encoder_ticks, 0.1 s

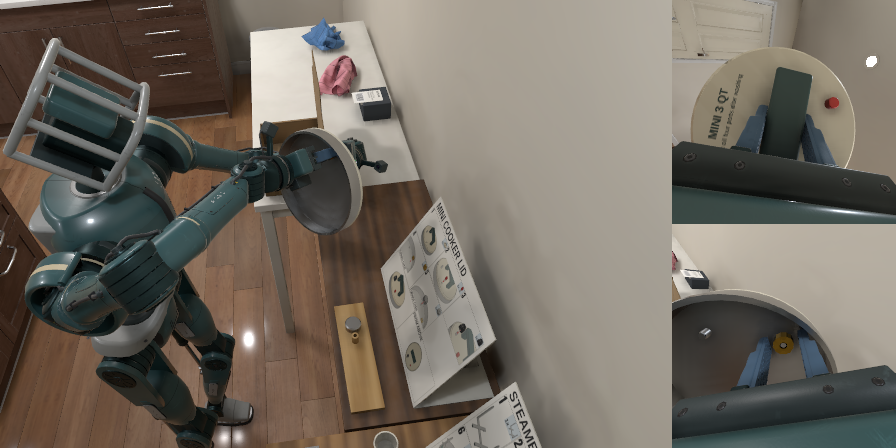R joints 135 20 -112 110 41 -25 -127, 484 118 496, 62 74 -27, 69 -35 64, 34. L joints 41 33 -21 80 -27 77 7, 499 156 405, -11 -90 42, -11 43 90, 40. Torso joints 502. Base. Camera 610 -749 1196, -9 69 -72, 100 8 -5
3580,2271,768,3296,2519,1763,606,34,2513,2421,1810,2953,1741,2927,2128,40,502,0,0,2048

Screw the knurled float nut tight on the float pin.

3659,2234,686,3297,2432,1812,463,0,2510,2420,1811,2958,1745,2921,2131,30,503,0,0,2048
